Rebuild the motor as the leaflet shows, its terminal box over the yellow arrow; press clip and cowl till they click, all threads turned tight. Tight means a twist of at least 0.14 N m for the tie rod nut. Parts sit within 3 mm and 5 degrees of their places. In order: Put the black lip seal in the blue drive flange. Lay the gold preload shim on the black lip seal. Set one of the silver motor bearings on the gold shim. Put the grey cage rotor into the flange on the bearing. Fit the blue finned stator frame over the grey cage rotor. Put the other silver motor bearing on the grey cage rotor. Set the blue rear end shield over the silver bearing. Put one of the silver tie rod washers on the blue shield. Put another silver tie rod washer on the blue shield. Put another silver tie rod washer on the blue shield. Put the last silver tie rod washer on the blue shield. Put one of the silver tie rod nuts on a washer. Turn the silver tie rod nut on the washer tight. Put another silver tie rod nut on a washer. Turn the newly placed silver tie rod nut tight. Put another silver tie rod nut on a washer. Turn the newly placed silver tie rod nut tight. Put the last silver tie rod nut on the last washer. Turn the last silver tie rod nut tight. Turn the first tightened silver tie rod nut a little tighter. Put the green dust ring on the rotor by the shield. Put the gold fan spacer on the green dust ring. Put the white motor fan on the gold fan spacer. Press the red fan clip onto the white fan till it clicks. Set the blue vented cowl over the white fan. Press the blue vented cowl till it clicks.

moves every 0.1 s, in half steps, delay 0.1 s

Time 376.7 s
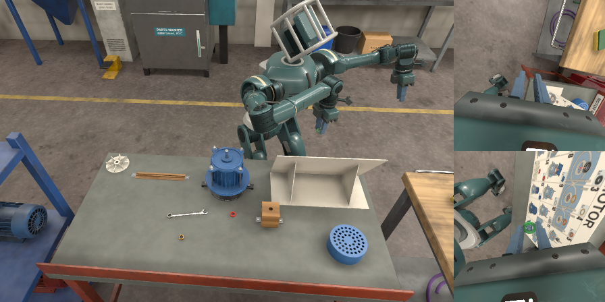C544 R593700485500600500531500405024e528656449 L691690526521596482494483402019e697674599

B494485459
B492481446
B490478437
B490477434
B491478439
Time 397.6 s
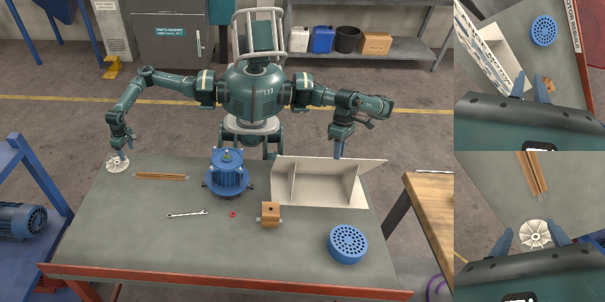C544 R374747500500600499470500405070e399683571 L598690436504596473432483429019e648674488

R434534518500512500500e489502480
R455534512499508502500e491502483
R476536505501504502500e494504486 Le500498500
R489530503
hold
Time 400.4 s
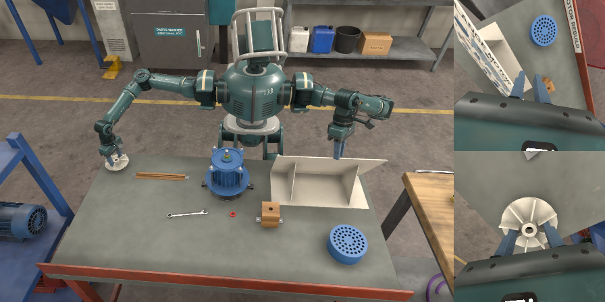C544 R357762504500600499462499407054e396683565 L598690436505596473432483429019e648674488

R564450481500502500500e510500524
R582452476e508498521
R589454472e504496514
R593456473500502500500e504498509
R595458474e499500502
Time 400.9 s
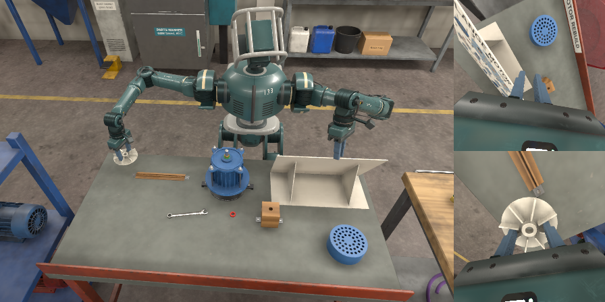C544 R373750500499600499461499408054e399683571 L598690436505596473432483429019e648674488

R593458473501502498500e496502493
R594456471
R594456471499502498500
R593458473
R593458473501502498500
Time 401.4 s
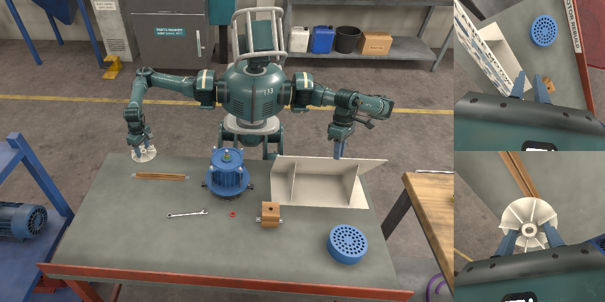C544 R399737493499600500460499408054e397683568 L598690436505596473432483429019e648674488

R593458473
R591456473
R591456473500502500500
R593456473
R593458473501502498500
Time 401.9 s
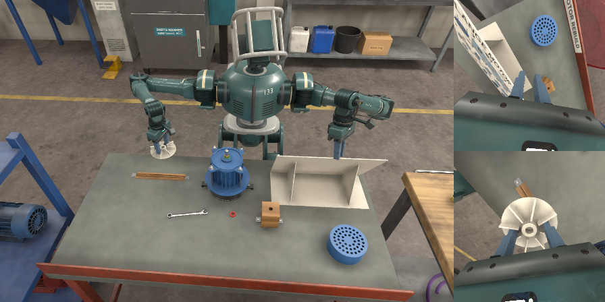C544 R427724485499600500458499409054e393682551 L598690436505596473432483429019e648674488

R593458473
R593456473501502498500e508478388
R593456473
R594456471500504500500
R594458471
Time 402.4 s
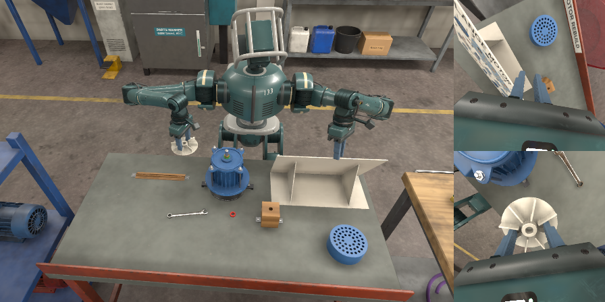C544 R451713479500600500457500410054e394677521 L598690436505596473432483429019e648674488

R591456473
R593456475
R595456474499502498500e570452412
R593462473e573456423
R589484474500502500500e572468432
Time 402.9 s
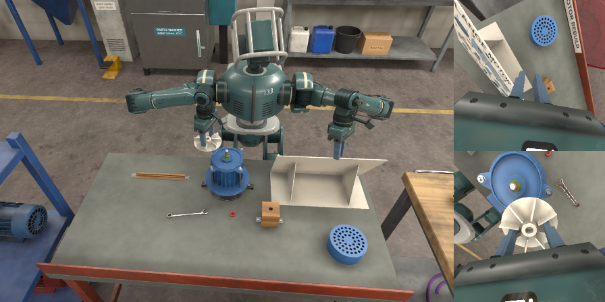C544 R480700472500600500455500411054e410666492 L598690436505596473432483429019e648674488

R578512477500502500500
R548534485
R518544495
R504530499
R500510500
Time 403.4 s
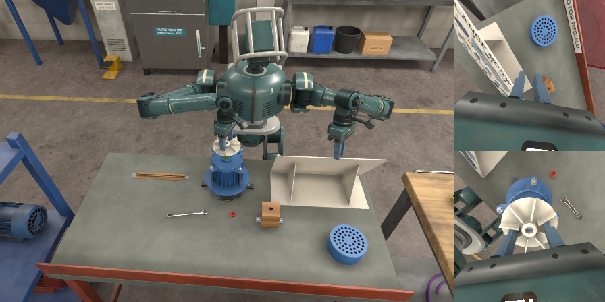C544 R496704467500600500454500411054e423664479 L598690436505596473432483429019e648674488

hold
hold
R498510501
R498520501
R500526500
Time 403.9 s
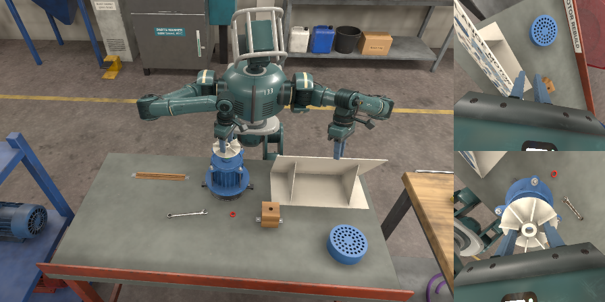C544 R496706468500600500454500411054e422665479 L598690436505596473432483429019e648674488

R500528500
R500530500
R500528500
R500522500
R500516500
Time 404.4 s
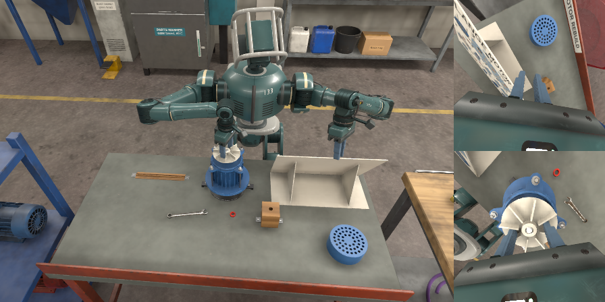C544 R496714468500600500454500411054e422669479 L598690436505596473432483429019e648674488

hold
hold
R500504500500498500500
hold
R500504500500500500500
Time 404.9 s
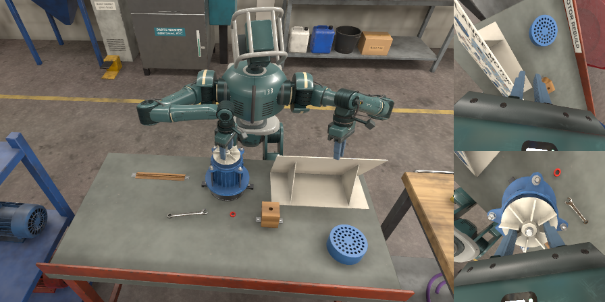C544 R496715468500600499455500411054e422670479 L598690436505596473432483429019e648674488

R498504499500500500512
hold
hold
hold
R502494501
R500468500
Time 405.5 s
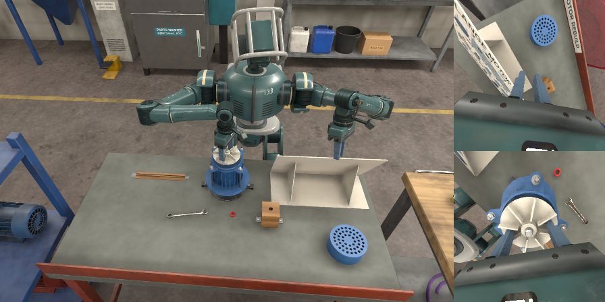C544 R496716468500600499455500411066e421670479 L598690436505596473432483429019e648674488

R501442496500502500500
R504440480500512500500
R506456460500524500500
R508480444500532500500e519482491
R508502438500534500474e520492487
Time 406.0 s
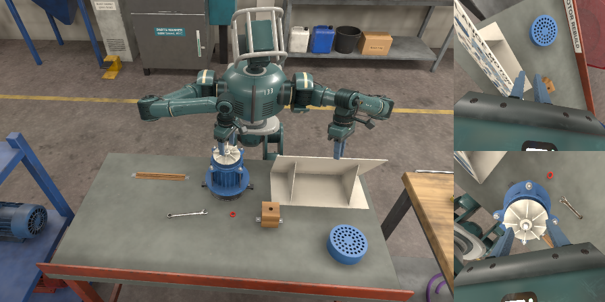C544 R497704463500600499447500415066e424664478 L598690436505596473432483429019e648674488

R508512436500536500500e519502485
R508516436500536500500e522504483
R508518436500536500500
R509520434498536499500
R508532436498536499500
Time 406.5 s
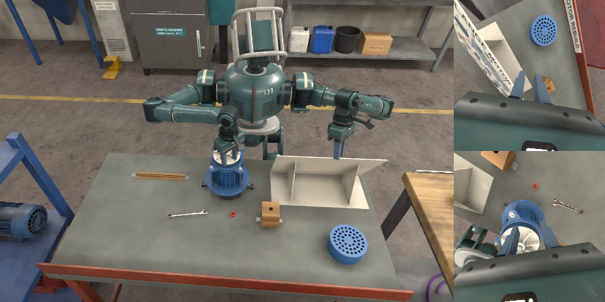C544 R500706446500600500422500438040e430664474 L598690436505596473432483429019e648674488

R508544438498536499500
R508562444500532500500
R507578454500526500500
R505590470498516499500
R502594486498508499500
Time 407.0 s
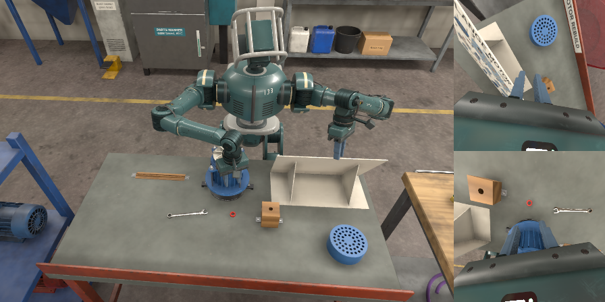C544 R502721430500600500406501465040e437671469 L598690436505596473432483429019e648674488

R502596494
R501598498
R500598500
R500594500
R500578500
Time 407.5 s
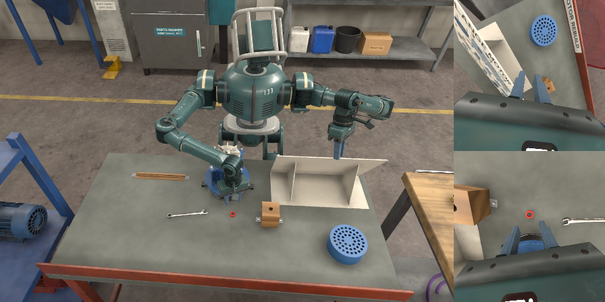C544 R503748428501600500405501469040e438684467 L598690436505596473432483429019e648674488

R500560500e507520498
R500534500e504508499
Re502502499
hold
hold
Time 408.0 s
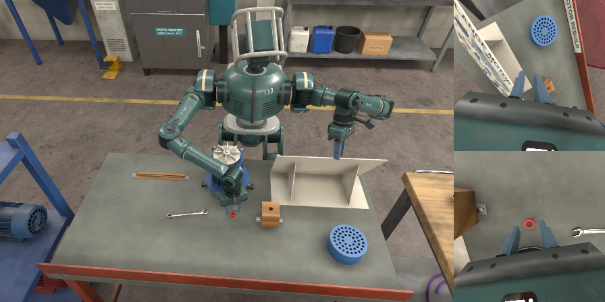C544 R503761427501600500405501469040e440689467 L598690436505596473432483429019e648674488

hold
hold
R501514504
R500528508499500502500
R500534506
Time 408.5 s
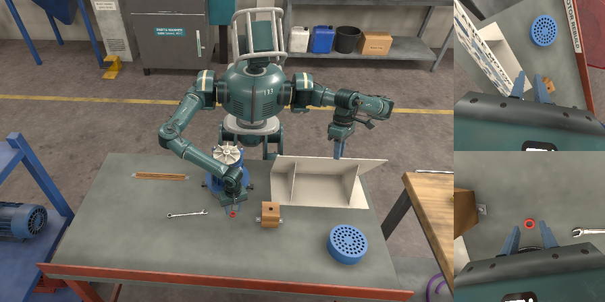C544 R503762428501600499405501469040e440690467 L598690436505596473432483429019e648675488

R501530502
R500518500
hold
hold
R500500500500500500460
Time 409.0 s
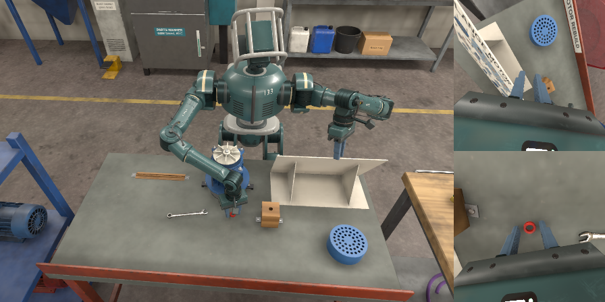C544 R503768429500600499405500469040e440693467 L598690436505596473432483429019e648675488

hold
hold
hold
hold
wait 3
R500468500
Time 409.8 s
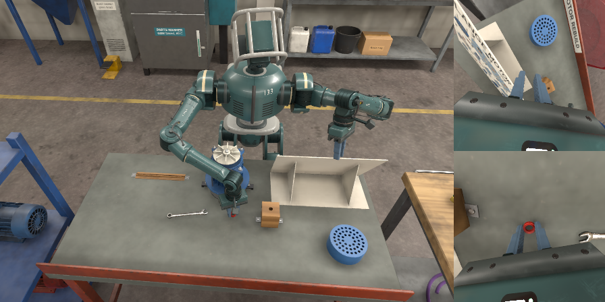C544 R503768429500600499405500469023e440693467 L598690436505596473432483429019e648675488

R500434500
R500410500
R500398500
R500392500
R499392502502500501500
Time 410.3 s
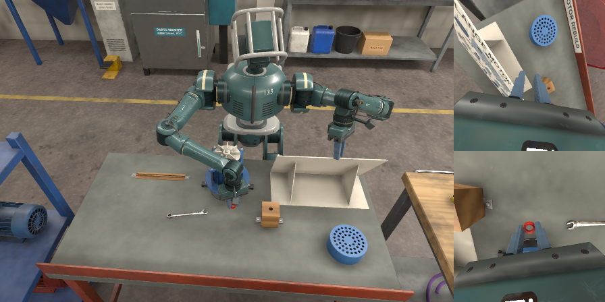C544 R503750429500600499405500469023e438684467 L598690436505596473432483429019e648675488

R501392504
R499394510
R496400528
R495408546
R491422566
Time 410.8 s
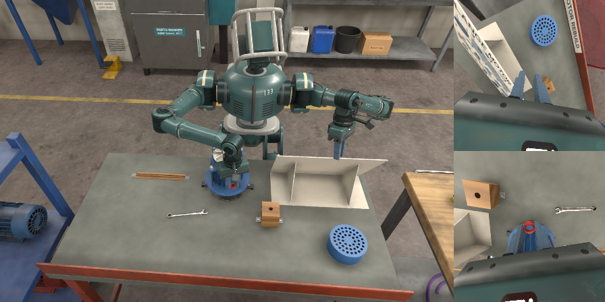C544 R502723431500600499405500469023e436670469 L598690436505596473432483429019e648675488

R488436582
R487450594e464468531
R488462599e466474530
R488474592e469480528
R490484578
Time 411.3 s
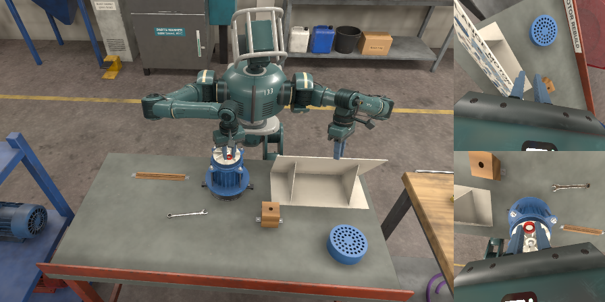C544 R499703455500600499405499469023e427661477 L598690436504596473432483429019e648674488

R494502557
R497520532
R499518512
hold
R500502500
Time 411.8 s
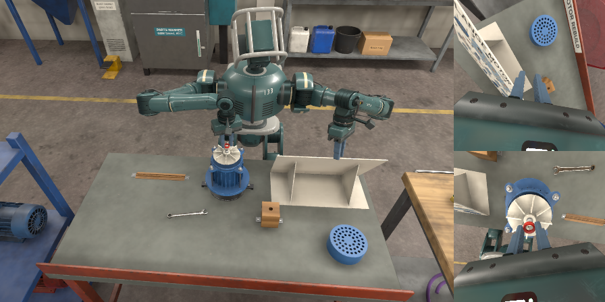C544 R496704468499600499405499469023e423660481 L598690436505596473432483429019e648674488

hold
R500502500
R500508500
R498516499501500498500
R499518498
R501518498
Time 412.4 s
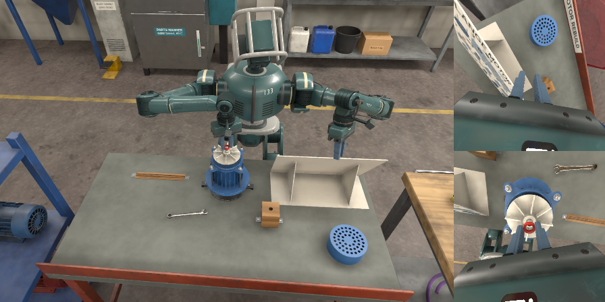C544 R496707468500600500405500469023e422661480 L598690436505596473432483429019e648674488

R500520500
R499520502
R500520500
R500520500
R500524500
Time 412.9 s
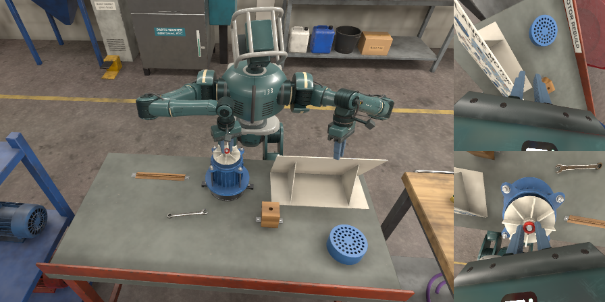C544 R496711468500600500405500469023e422664480 L598690436505596473432483429019e648674488

R500532500
R499532502
R499532502
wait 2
R498522501
R498514501
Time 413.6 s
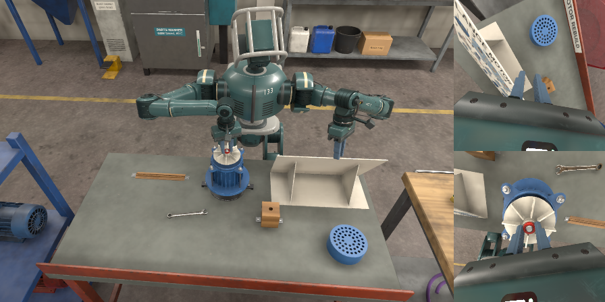C544 R497712468501600498405500469023e422664480 L598690436505596473432483429019e648674488

R499506502
R500498500
R500496500
hold
hold
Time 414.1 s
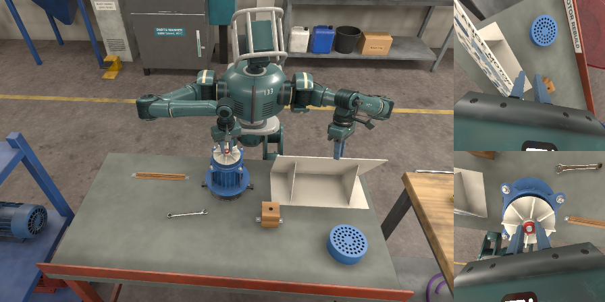C544 R496712468501600500405500469023e422665480 L598690436505596473432483429019e648674488

R500496500500500500510
R500496500500500500509
hold
hold
hold
hold
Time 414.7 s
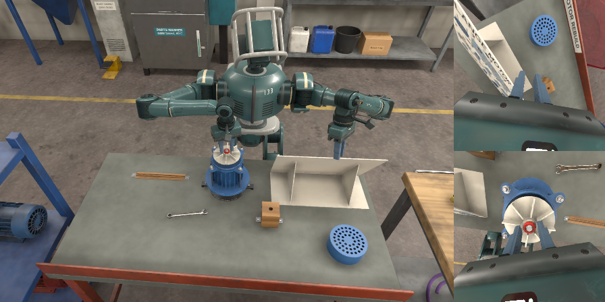C544 R496711468501600500405500469032e422664480 L598690436505596473432483429019e648674488

R500492500
R500472500
R500458500
R500454500
R499466502
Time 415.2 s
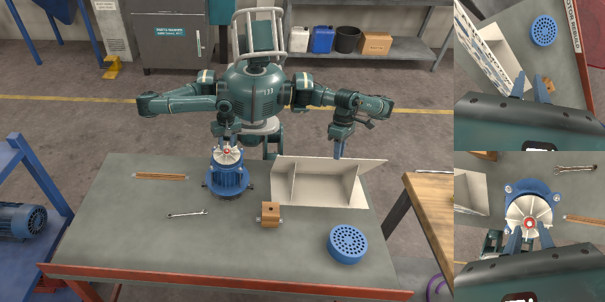C544 R496704468501600500405500469032e422662480 L598690436505596473432483429019e648674488

R500484500
hold
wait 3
B500501501
B498504506
B496510514
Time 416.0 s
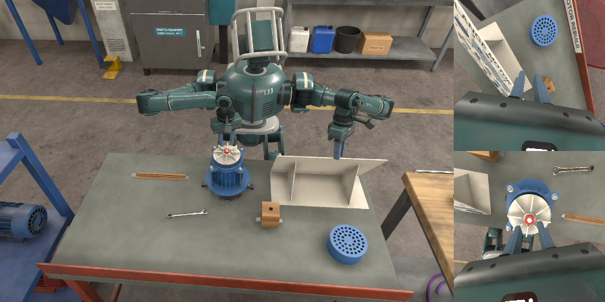C544 R496701468501600500405500469032e423660481 L598690436505596473432483429019e649674488

B493516524
B491522533
B488527541
B487531545
B486532548
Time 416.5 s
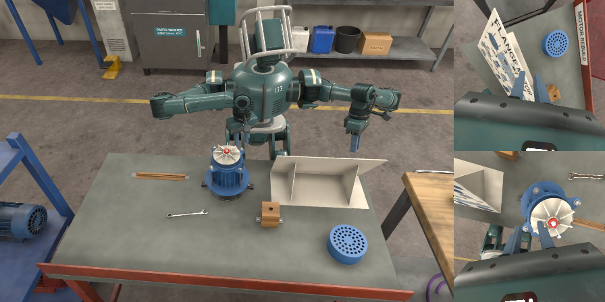C544 R515701468501600500409501459032e440660474 L619690447508596474440483422019e664674504

B486533549
B486531547
B487528542
B489525537
B492520530
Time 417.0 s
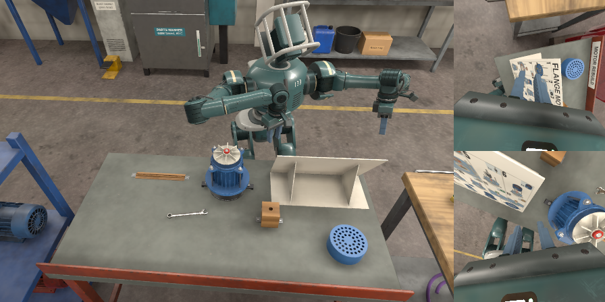C544 R547701475500600500418500443032e472660467 L653690473512596475455483412019e687674537

B495513520
B497506510
B500503506
B504507513
B507515526
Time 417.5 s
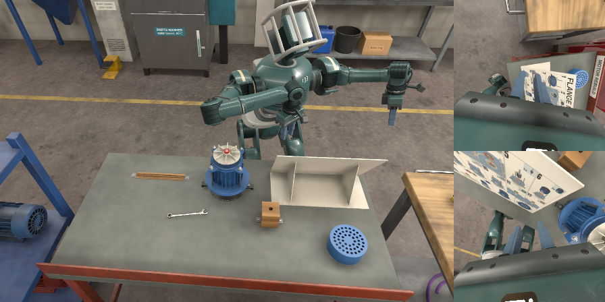C544 R558701478501600500422500438032e485660465 L664690484514596476461483410019e694674550

B510523538
B512529548
B513532553
B513533556
B512532555
